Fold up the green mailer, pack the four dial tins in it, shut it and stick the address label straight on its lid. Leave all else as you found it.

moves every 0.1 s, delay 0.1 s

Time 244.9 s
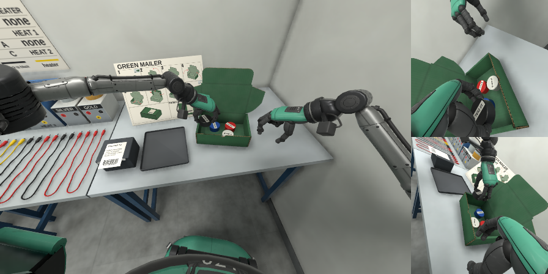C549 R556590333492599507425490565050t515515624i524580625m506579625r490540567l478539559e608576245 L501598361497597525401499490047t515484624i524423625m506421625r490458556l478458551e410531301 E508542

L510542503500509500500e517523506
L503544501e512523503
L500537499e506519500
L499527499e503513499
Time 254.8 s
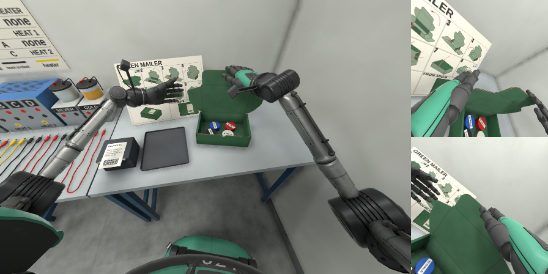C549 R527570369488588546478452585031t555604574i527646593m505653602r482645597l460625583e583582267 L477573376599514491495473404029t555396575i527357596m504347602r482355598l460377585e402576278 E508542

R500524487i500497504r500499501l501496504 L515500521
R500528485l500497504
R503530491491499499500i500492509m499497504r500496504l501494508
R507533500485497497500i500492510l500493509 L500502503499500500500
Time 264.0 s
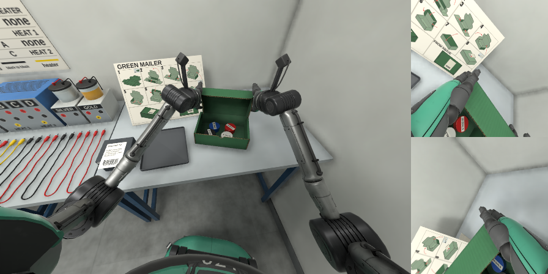C549 R529572370425526561565546561028t555604574i527641600m504653603r487647595l459626580e573593258 L510572370588526538547454424030t557396574i528356596m506345601r482354595l460378586e429590279 E508542

R492517474505496501500i500501499l501498504 L501519474504505497500i498503504m497504504r499505507l500499500e483512473
R493520475507496502500i500502498m500501499r494490510l501498504 L501522475507504497500m497504504r499506507l500499499e483513468
R494521477508496502500i500502498l501498503 L500523477508504497500m496504505r499505506
R495516484506496502500r493490510l501499502 L502517484506504497500i500502503
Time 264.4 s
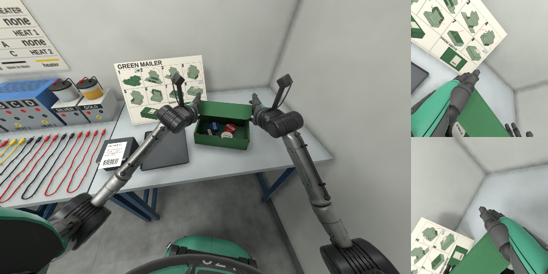C549 R528578360423524560564538567029t555604574i527642598m504653602r488646596l460624584e576598246 L508580360590523538544461419029t555396574i525357598m506346601r482355598l460378586e422594269 E508542

R495509493r492490510l501498503 L504508492i501502502
Rr491490510l501499501 Li501503503m496504505r500504505
Rr490490510 Li501504504
Rr489490510l501499501 Li502501501m496504504r501503504
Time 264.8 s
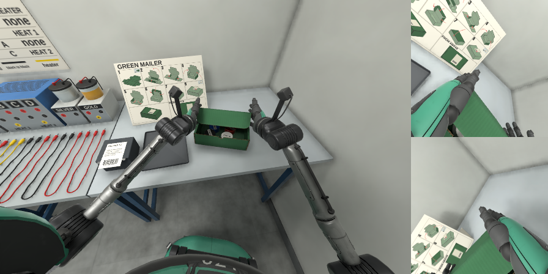C549 R528581357423522559563534570030t555604574i527644597m504654602r488645596l460623585e577600239 L507582357590520537542464417029t556396574i525359600m505345601r481355598l460377585e419596263 E508542

Rr489490510l501499500 Lm496505506r501504504
Rr488490510l501499501 Lr501504504
Rr488489510l501498502 Li501500499m497506506r502504503
R495503500r487489510 Li501499499m498508508r502503503
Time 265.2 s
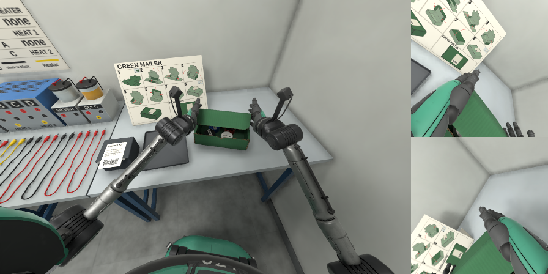C549 R528581357423522560563534570030t555604574i527644597m504654602r485646597l460624584e577600239 L507582357590521537543464417029t556396574i527359600m503345600r481356598l460377585e419596263 E508542

Li500498498m499507507r502504503
Rr489489510 Li500498497m499506506
Rl501498503 Li499499498r503504504
R494504499 L505500499m499507507r503505505
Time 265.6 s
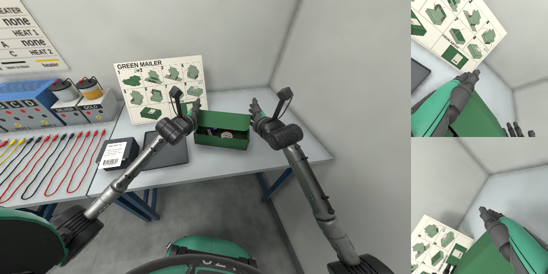C549 R528581357423522560563534570030t555604574i527644597m504654602r482645597l460623585e577600239 L507583357590521537542463417030t556396574i527358598m503345600r481355597l460377585e419596263 E508542

R494505498l502498503 L504502497499503499500r504505505
R494506496497499505500r491489510 L504504496m500507507
R494507496l502498502 L504504495499502498500m499507508
R495508496496495501500 L501504494499505502500m499506507r504504505
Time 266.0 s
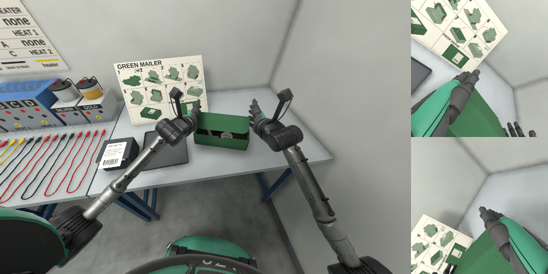C549 R528582356423522560563535569030t555604574i527644597m504654602r481645597l460623585e577600238 L507584356591522536542463417030t556396574i527357597m504345600r481356597l460377585e419596262 E508542

R497509495495487493500 L496505493501513510500
R499511493495480486500e540478514 L492506492503521516500m498507508
R501513489494476481500r493490508 L490508492503525521500m499508508r504505506
R503513487493474478500l499501499 L488508492504526524500m499506506r504504505
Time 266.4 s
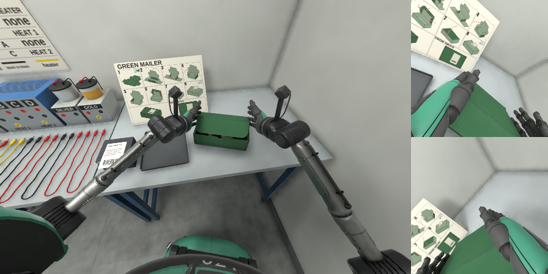C549 R528585353419539543555528579030t555604574i527644597m504654602r478642600l461621587e586595241 L505587352591538519531471409028t556396574i527357597m504350605r482356598l460377585e410590266 E508542

R505512486493473477500 L485507493504527525500r504503504
R507512486493473477500r496494505 L483506495504527525500m500497497r503501501
R509510487493473477500r497495504l499501499 L483505496504526524500m501497498r501500501
R509505490495479481500r501498502 L484502499504522520500m500497497r498497497
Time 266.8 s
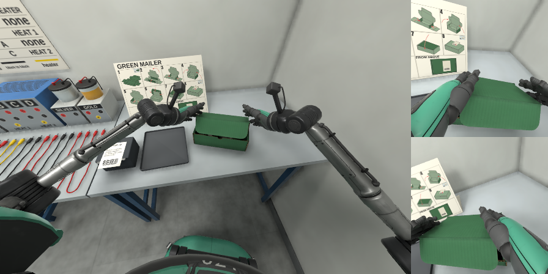C549 R530591345429570508530520593030t555604574i527644597m504654602r473636605l461622586e599583248 L498592348572568490502484401027t556396574i527357597m505352607r486359602l460377585e399575275 E508542

R506502495498489490500r502500500 L486496505503515511500m499496496r497497496
Rr506507494 L486492508504516504500m498496496
Rr507509493 L485492509507527503500m499496496
Rr507507494 L486496508511538504500m500499499
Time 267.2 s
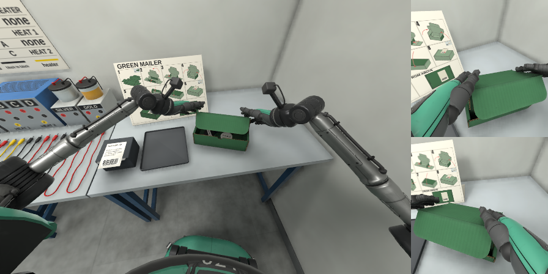C549 R533593343438579496519519596030t555604574i527644597m505654601r477639603l460623585e602578252 L491591350556579477475489404030t556396574i527357597m504346602r483356598l460377585e397568280 E508542

Rm499499502r504504496 L490502507513544504500m500499499
Rm499498502 L493504508514547504500
Rm499498502 L497501511514547504500
L499501510511538503500
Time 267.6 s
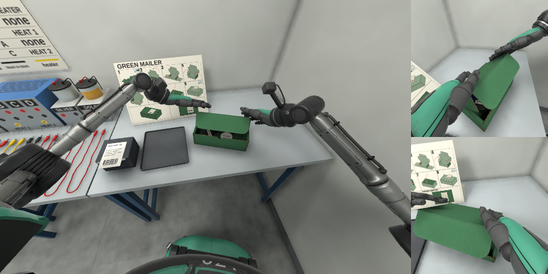C549 R533593343438579496519519596030t555604574i527644597m505654601r482645597l460623585e602578252 L486592353530588464421502438030t556396574i527357597m504345601r483356598l460377585e404567287 E508542

Rm499498502 L498506503507522502500
R502496499 L497509497503508501500
R509489498 L497507496502502500500
R520485494 L498503498
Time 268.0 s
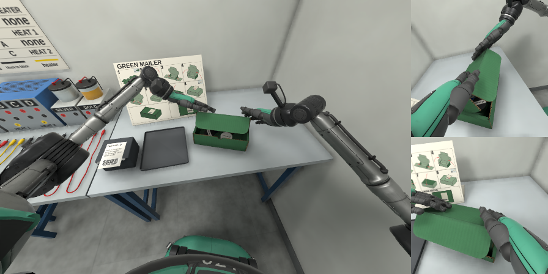C549 R534592343438579496519519596030t555604574i527644597m504653602r482645597l460623585e602578252 L485594354518592465407504464030t556396574i527357596m504345600r483356598l460377585e413565294 E508542

R532487487 Li500501502
R535492478501495499500m500501499 Li500501502
R528498472504484495500 Li500501502
R522502469506476493500
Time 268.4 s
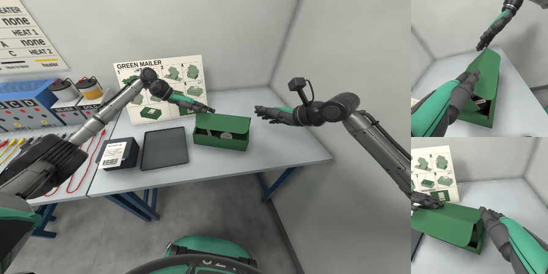C549 R546587336440580494514517598030t555604574i527644597m504653602r482645597l460623585e610573245 L484595354519592466407505464031t556396574i526356596m504345600r483356598l460377585e412566293 E508542

R520504468506473492500
R519505468506472492500
R517505468507473492500 Li501501502
R509507467510475491500
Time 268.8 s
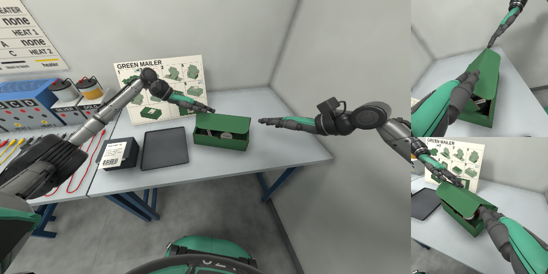C549 R555590321456588482476508597030t555604574i527644597m504653602r482645597l460623585e618566233 L484595354519592465407505463031t556396574i527355596m504345600r483356598l460377585e412566293 E508542

R494512467515479489500
R478516471518484489500 Li501501501
R464516478518489491500
R454514489515493496500
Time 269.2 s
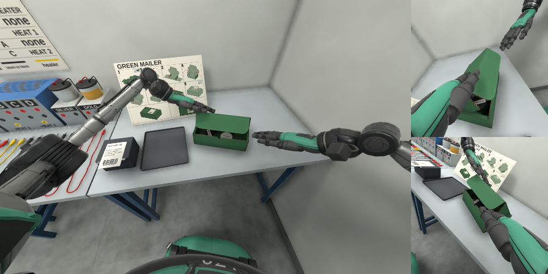C549 R551595309475597493450493586030t555604574i527644597m504653602r482645597l460623585e622559223 L484595354519592466407505463031t556396574i527355596m504345600r483356598l460377585e412566293 E508542

R448511500511497501500
R445509508508500504500 Li500502502
R444508510507502505500
R454506508506502504500 Li500503502
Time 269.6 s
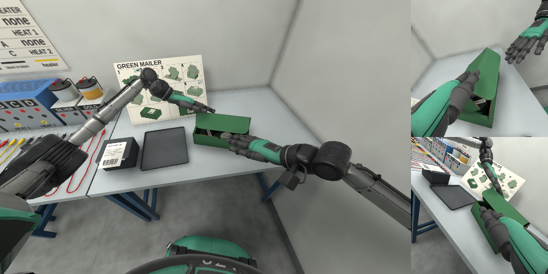C549 R529600310474596507447479582030t555604574i527644597m504653602r482645597l460623585e614574226 L484595354519592465407505463031t556396574i527355596m504345600r483356598l460377585e412566293 E508542

R477503504 L500500499i500503503
hold
Li500504504
R500500500
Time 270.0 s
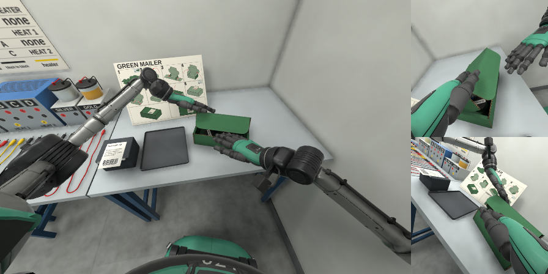C549 R520602312472595512449475582030t555604574i527644597m504653602r482645597l460623585e606583230 L484595354519592466407505463031t556396574i527356596m504345600r483356598l460377585e412566293 E508542

R494497507 Li501504504
R483492521 Li501504504
R477490530500501500500 Li501503504
R477493530 L499500501
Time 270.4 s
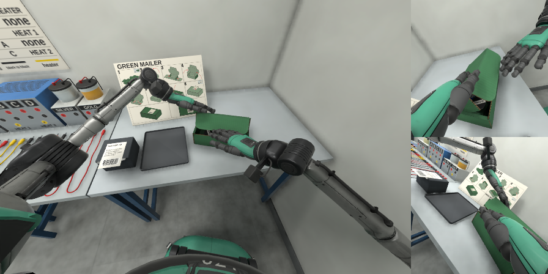C549 R515599318471595511449475582030t555604574i527644597m504653602r482645597l460623585e602586236 L484595354519592466407505463030t556396574i527358597m504345600r483356598l460377585e412566293 E508542

R484498522 L499499500499501501500i500503504
R493503511 L499498500498501501500i499502503
R500507505501501500500 L500497500i499501502
R501508503 L500497500499500500500
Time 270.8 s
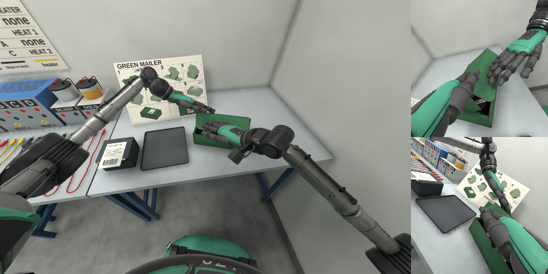C549 R510599326472595512450475583030t555604574i527644597m504653602r483645597l460623585e594589246 L484594354518591464407504464030t556396574i527358598m504345600r483356598l460377585e413565294 E508542

R501508504r498499501 L499498500498501500500
R501508506r498498502 L499498501i500501500
R502507507 L500499501499500501500i500498498
R502506507r498497504 L500499500499500501500
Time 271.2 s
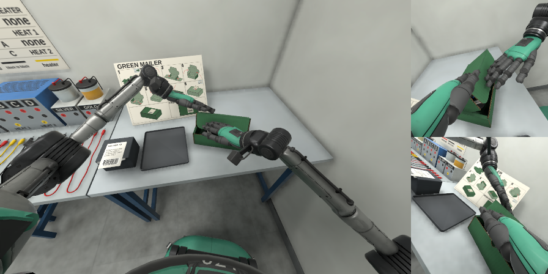C549 R510602328472595513450474583030t555604574i527644597m504653602r484646595l460623585e594589245 L484593354517591462406503465029t556396574i527359600m504345600r483356598l460377585e413565295 E508542

R502505506r497497503
hold
R500501501r496498502 Li501500500
hold
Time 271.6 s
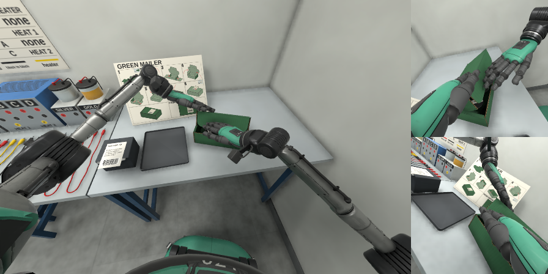C549 R511604330472595513450474583030t555604574i527644597m504653602r484644598l460623585e594589246 L484593354517591461407502465031t556396574i526356596m504345600r483356598l460377585e414564295 E508542

Rr496498502 Li501501500
R500501501r496498502 L500501501i501501500
R500504503499501500500 L500504503503501499500
R500509505r497500500 L500507503505501499500i500500499
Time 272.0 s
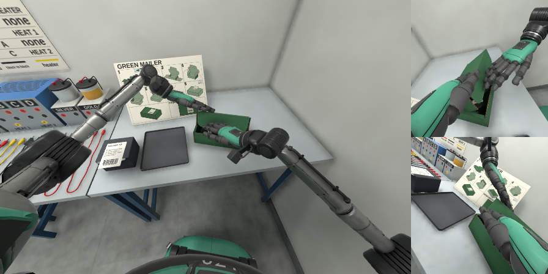C549 R510604330472595513450474583030t555604574i527644597m504653602r482644599l460623585e593589246 L484593355517591462406503465030t556396574i527357598m504345600r483356598l460377585e414564295 E508542

R500512503499501500500 L500511501506501499500i500499498
R499512500 L499512497507501499500i499499497
R499511498 L499512496507500499500i499499497
R499509498 L499510496506500499500i499498496
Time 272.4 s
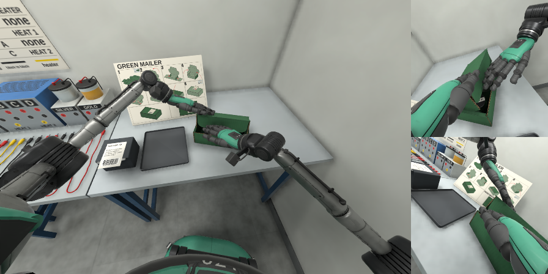C549 R510609330472595513451474583030t555604574i527644597m504653602r482644599l460623585e593590245 L484597355519594471406508467030t556396574i527357598m504345600r483356598l460377585e412567293 E508542

R500506499r497501499 L499507498i500498495
Rr498501499 Li500497494
Rr498501499 L500501500500500501500i500497494
Rr498501499 Li500498495
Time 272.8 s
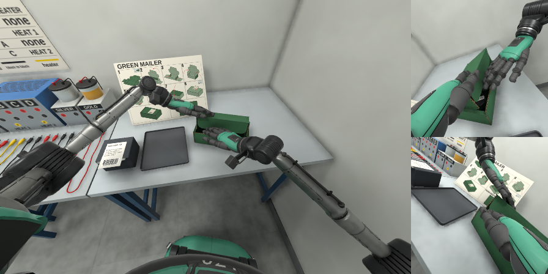C549 R510611330472595513451474583030t555604574i527644597m504653602r482644598l460623585e593591244 L483600354520595474406511467032t556396574i527354593m504345600r483356598l460377585e410569290 E508542

Rr498501498 Li500501501m500502502
R500500499r499500499 L500501500i500504507
R499503497r499499500 L499504498502500500500i500503506m501501501
R499507495r499500499 L499508495504500499500i500503505m501502502
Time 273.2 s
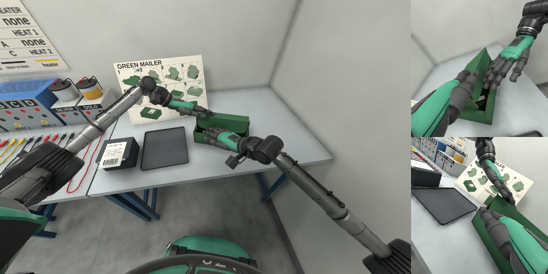C549 R510611330472595513451474583030t555604574i527644597m504653602r482645597l460623585e593591243 L484600354520595475406511467032t556396574i527354593m504345600r483356598l460377585e409568290 E508542

R499508494r499500499 L499511494506500499500i500502503m501503502
R499506495r499500500 L499512495507500499500i500503503m501503503
R499503496r499500500 L499512496507501499500i500503504m501503503
R499501497r499501500 L499511497506501500500i501504505
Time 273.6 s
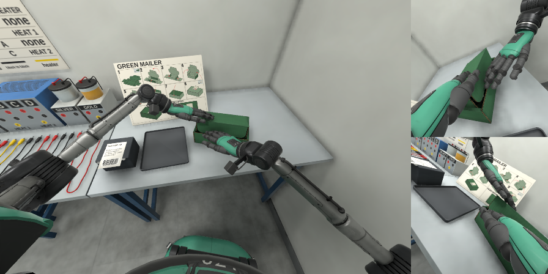C549 R510614327472595513451474583030t555604574i527644597m504653602r482643599l460623585e593591241 L483604353522596484407516467031t556396574i526355594m504346600r483356598l460377585e406571286 E508542

Rr499501500 L499507498m501503503
Lm501503504
Rr499503497 Lm501503504
Lm501503504
R501499499500501500500 L500502499500501500500i501503504
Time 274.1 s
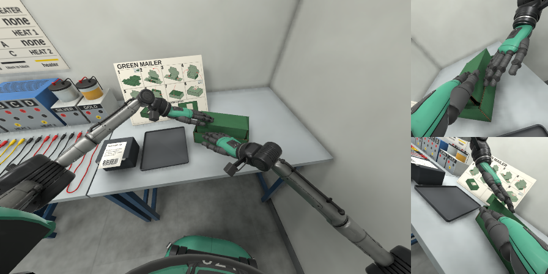C549 R509614327472595512451475583030t555604574i527644597m504653602r482643600l460623585e593592241 L483606352522597488407518468030t556396574i526356596m504347602r483356598l460377585e405572284 E508542

R505497491502502501500r499503496 L500505499501501500500
R510494483504502500500r499502498 L499508499503500500500i501503503
R522491482506501499500r499501498 L499512499507500500500i500506506m500502502e494502493
R534489487507500498500r500499501 L500517498509500499500i500506506e494504490
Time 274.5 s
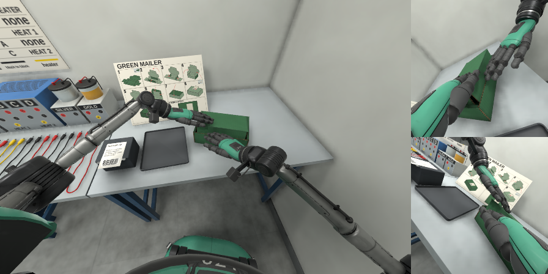C549 R512613323472595516452472583030t555604574i527644597m504653602r482646596l460623585e595591236 L483608352524597491407520469029t556396574i527357598m505347603r483356598l460377585e404573282 E508542

R534490494505499497500r501499501 L500517499508501499500i500500499m499500500
R530492501502498497500 L499514501506500499500i500497496m499498498
R527493504501498497500 L499513501505500499500i501496494
R527493505502499497500 L499512501505500500500i500497494
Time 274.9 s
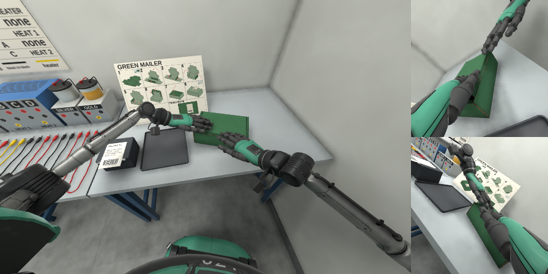C548 R525609320475594523450467580030t555604574i527644597m504653602r482645597l460623585e607583229 L483614353526597501407525472027t556396574i527361602m504348604r483356598l460377585e402575279 E508542

R527493507501499497500 L500510500504500500500
R528494510501498497500 L501507500i499499496
R528495512501497496500 L501506500
R525495511501498496500 L500506500500500501500i500497496m501502502
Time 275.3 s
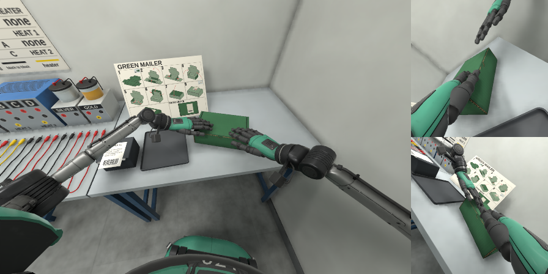C549 R538606323479595525447468579030t555604574i527644597m504653602r483645597l460623585e614574228 L483618353527596507408528473030t556396574i527357596m504345600r482355597l460377585e402577277 E508542

R516496507500499498500 L500505500i500499500m501502503
Li500499501m501503503r500501502
Li500500502
Li500501502m500504504
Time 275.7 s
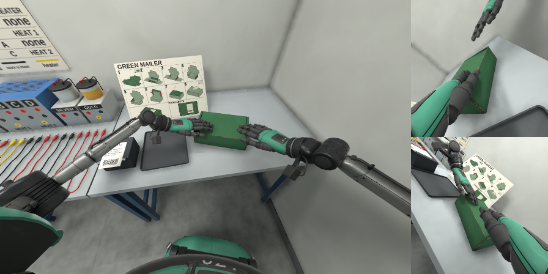C549 R545604326482595525444469577030t555604574i527644597m504653602r483645597l460623585e617569228 L483619353528596508408529473031t556396574i527355594m504345600r483354596l460377585e402577276 E508542

L500500500
L497490498500500500500
L493479495501499498500m501503504
L488471491502497495500
